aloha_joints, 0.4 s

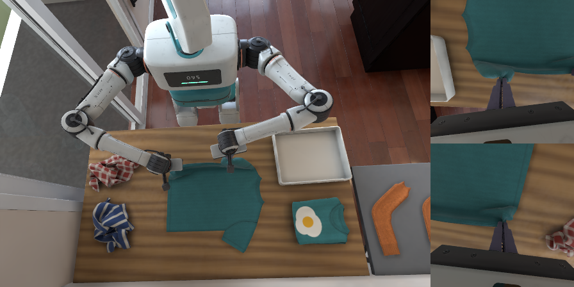R joints 98 33 -108 102 -77 79 -115, 408 -136 860, -16 0 -99, 1 -100 0, 3. L joints 103 34 -102 113 -78 83 -93, 381 117 915, -7 1 -100, 19 -98 -2, 4. Torso joints 331. Base. Camera 635 118 1899, -30 -6 -95, 3 100 -7
[1.802, 0.600, -1.780, 1.970, -1.361, 1.450, -1.616, 0.03, 1.716, 0.581, -1.885, 1.777, -1.347, 1.387, -2.015, 0.02, 0.331, 0.000, 0.000, 0.000]

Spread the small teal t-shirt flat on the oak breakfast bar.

[1.781, 0.543, -1.750, 1.759, -1.328, 1.517, -1.893, 0.04, 1.694, 0.533, -1.860, 1.617, -1.275, 1.450, -2.129, 0.01, 0.331, 0.000, 0.000, 0.000]
